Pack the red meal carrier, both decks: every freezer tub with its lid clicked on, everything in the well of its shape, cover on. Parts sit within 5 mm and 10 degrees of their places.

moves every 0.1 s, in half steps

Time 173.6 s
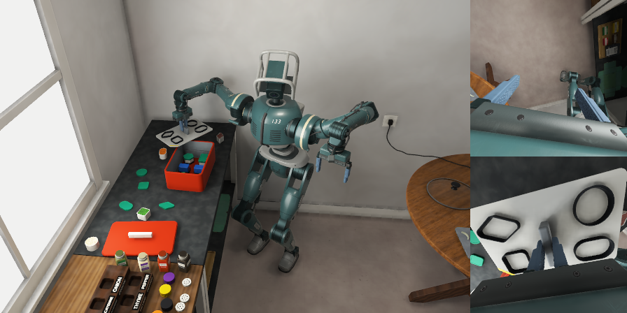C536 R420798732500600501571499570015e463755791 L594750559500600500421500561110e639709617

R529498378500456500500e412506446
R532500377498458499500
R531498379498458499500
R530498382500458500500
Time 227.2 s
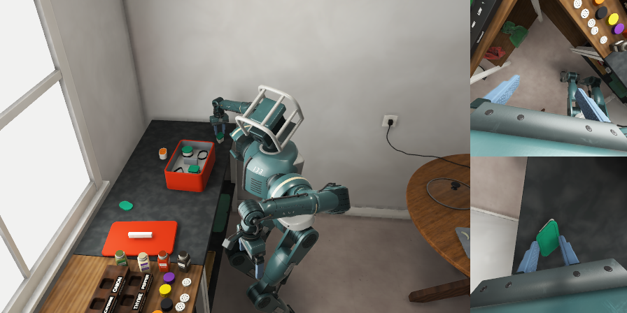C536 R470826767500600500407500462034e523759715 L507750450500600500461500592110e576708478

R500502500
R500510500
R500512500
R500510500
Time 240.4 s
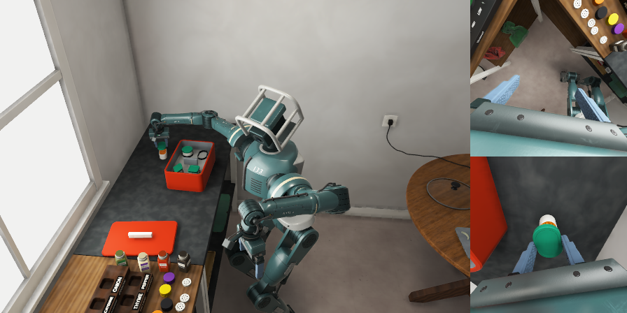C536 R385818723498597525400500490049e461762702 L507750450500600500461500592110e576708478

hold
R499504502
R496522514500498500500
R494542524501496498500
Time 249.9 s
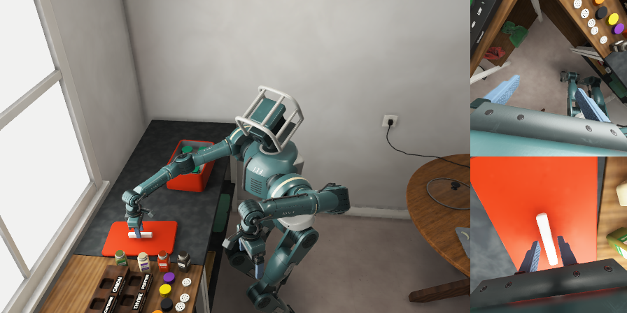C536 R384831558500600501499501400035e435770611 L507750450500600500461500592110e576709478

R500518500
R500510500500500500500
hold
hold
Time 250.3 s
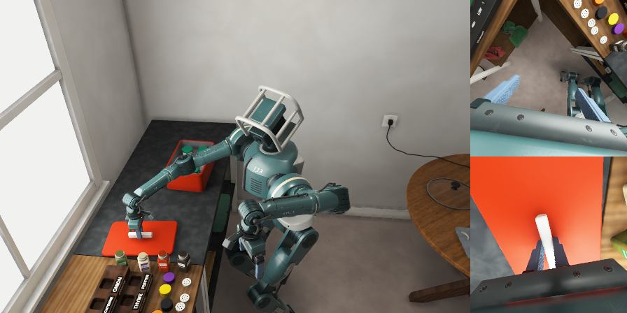C536 R384833558501600500499500400018e436771611 L507750450500600500461500592110e576709478

hold
R500502500
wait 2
R500470500
R500434500
R498396499
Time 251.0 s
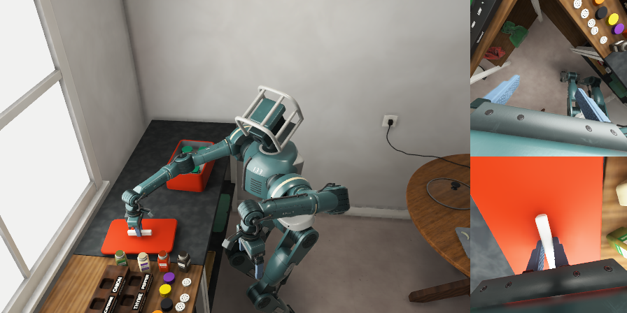C536 R384827558501600500499500400017e435768612 L507750450500600500461500592110e576709478

R501378503500498500500
R508380518500486500500
R517396542500474500500
R527426570500468500500
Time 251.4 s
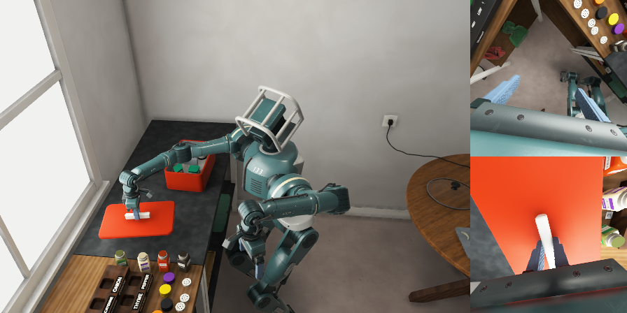C536 R385802562500600501509501400017e432757620 L507750450500600500461500592110e576709478

R536454591500468500500
R540478606501468498500
R544492614501466498500e504504632
R547498615499464497500e516500634
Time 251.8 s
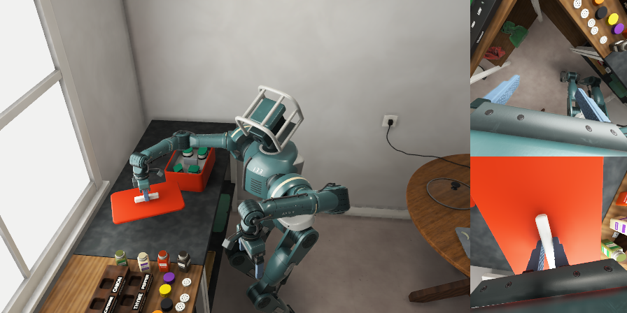C536 R394796584500600501534501406017e430757647 L507750450500600500461500592110e576709478

R547500617499464497500e528502626
R547500617501466498500e538506618
R547500615501466498500e546504612
R547500615501466498500
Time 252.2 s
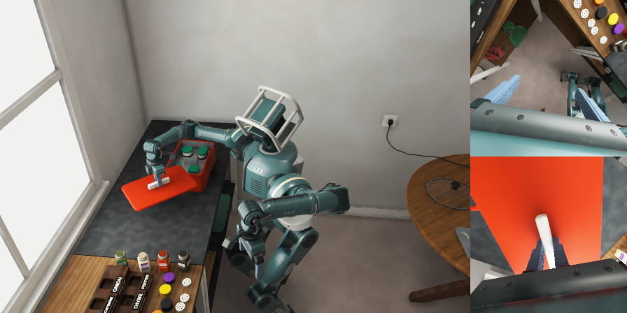C536 R404796609500600500557500418017e437758674 L507750450500600500461500592110e576709478

R545500616500464500500
R545500616500464500500
R547500617501466498500
R545500616501466498500
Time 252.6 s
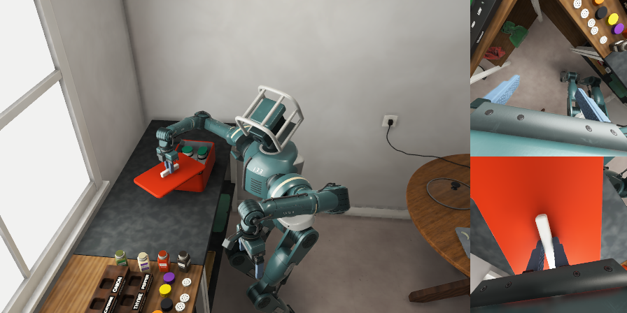C536 R414796635500600501577500436017e453758695 L507750450500600500461500592110e576709478

R546500614501466498500
R545500616500466500500
R545498616500466500500
R546498614501466498500
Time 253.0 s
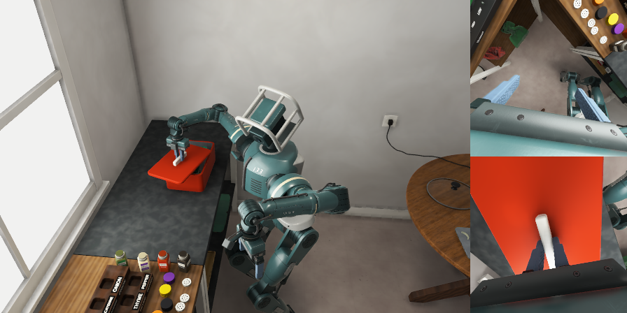C536 R424796660501600500591500459017e476756711 L507750450500600500461500592110e576709478

R543498609501466498500
R539498594500472500500
R529498575502478501500
R518498544502486501500
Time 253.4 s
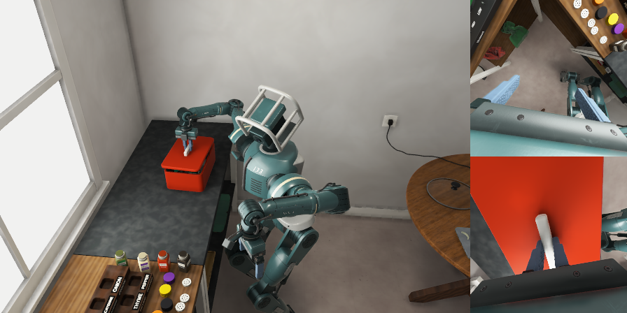C536 R432796681501600501598499480017e496753716 L507750450500600500461500592110e576709478

R506498516
hold
hold
R497512501501500498500
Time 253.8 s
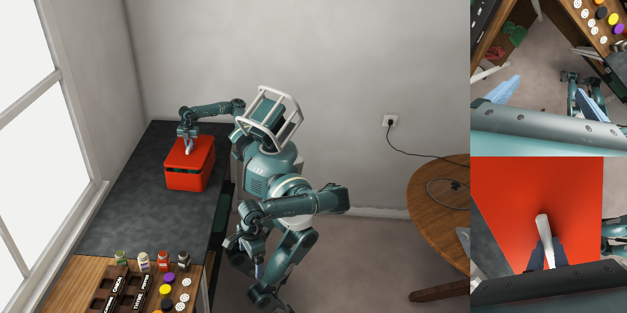C536 R433796683501600501598499482017e498753716 L507750450500600500461500592110e576709478

R497524501502500496500
R498526499
R498520499
R500516500
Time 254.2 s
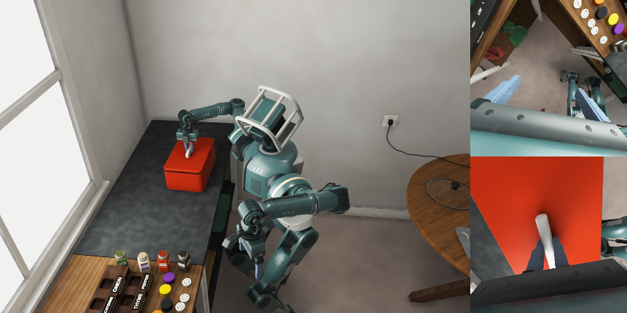C536 R432801683502600502598498482017e497752716 L507750450500600500461500592110e576709478

R500512500
R501510498
R501510498
R502506501
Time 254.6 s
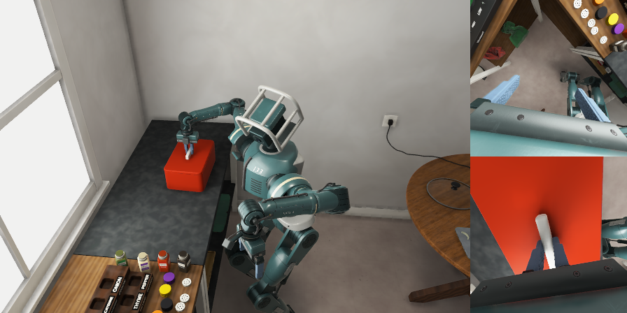C536 R432804683501600501598499482018e498752716 L507750450500600500461500592110e576709478

hold
hold
R502502501501500498513
hold
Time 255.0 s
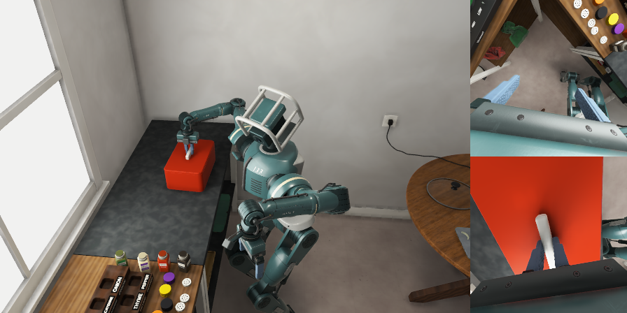C536 R432804683501600501598499482021e498752716 L507750450500600500461500592110e576709478

R502500501
hold
hold
hold
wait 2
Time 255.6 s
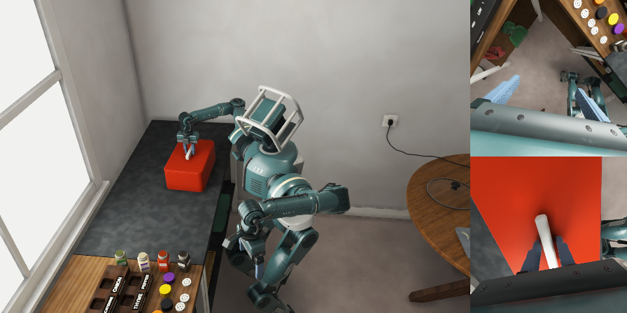C536 R432804683502600502598498482030e498752716 L507750450500600500461500592110e576709478

R500480500500500500540
R500460500500500500540
R500442500500500500540e489512500
R500434500500500500540e486512498
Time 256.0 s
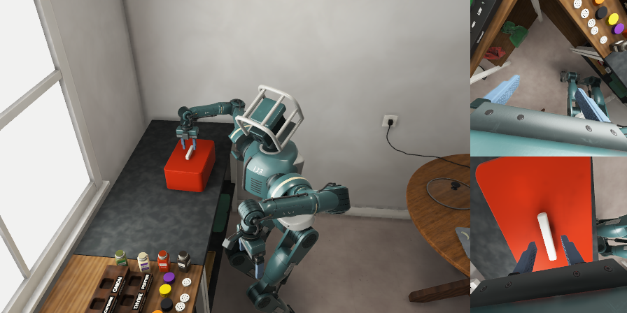C536 R432795683502600502598498482053e497753716 L507750450500600500461500592110e576708478

R501440498500500500540e486504498
R505454498501500498540e490496498
R506468496500500500540e496490498
R506482496500500500534e500492500
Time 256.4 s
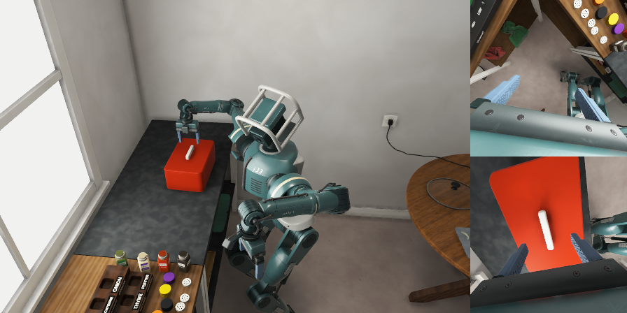C536 R433785682502600502598498482089e495752716 L507750450500600500461500592110e576709478

R503492499e500496500
Re498498499
hold
hold
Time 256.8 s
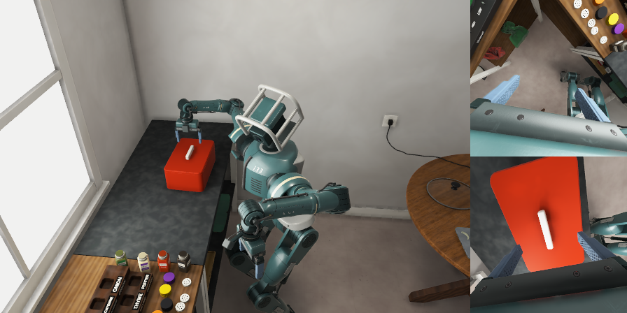C536 R433785682502600502598498482110e495752716 L507750450500600500461500592110e576708478

hold
hold
hold
hold
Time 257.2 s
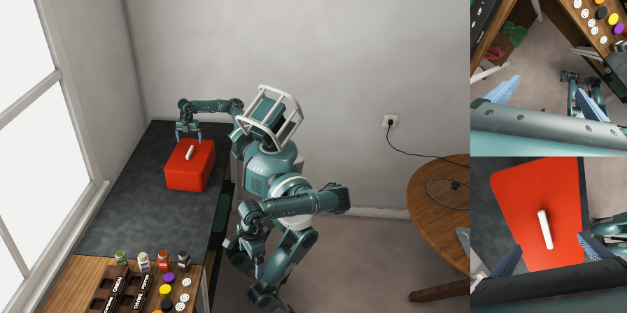C536 R433785682502600502598498482110e495752716 L507750450500600500461500592110e576708478

hold
hold
hold
hold
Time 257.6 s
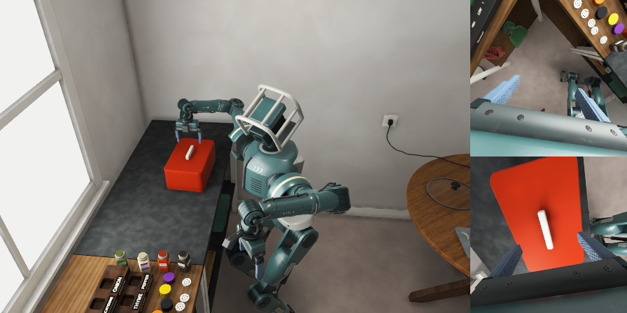C536 R433785682502600502598498482110e495752716 L507750450500600500461500592110e576708478

done
